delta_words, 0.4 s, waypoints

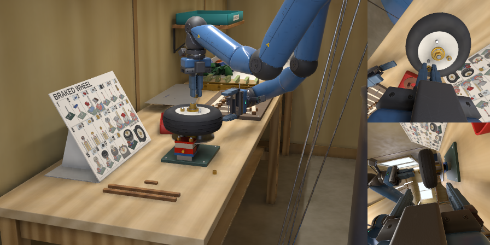R 157 426 1704, -59 0 -80, 0 100 0, 88. L 40 344 1570, 0 100 0, -94 0 -35, 12. Camera 556, 0 28 96, 100 1 0

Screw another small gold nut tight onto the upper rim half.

R right 0 L right 1 down 14 near 3 tipaway 0 close 12
